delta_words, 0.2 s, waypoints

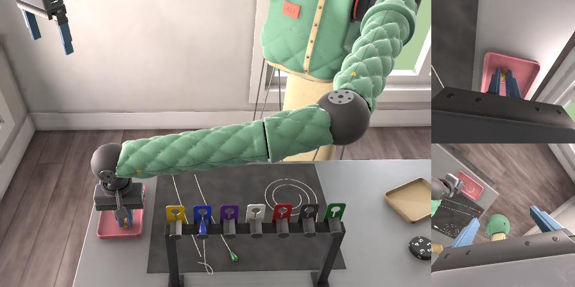R -378 437 845, 0 100 0, -81 0 59, 110. L -221 818 618, 0 100 0, -100 0 -6, 12. Camera 840, 1 67 75, 100 -1 0

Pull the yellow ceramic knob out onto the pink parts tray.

R right 0 L right 0 tipaway 0 open 18
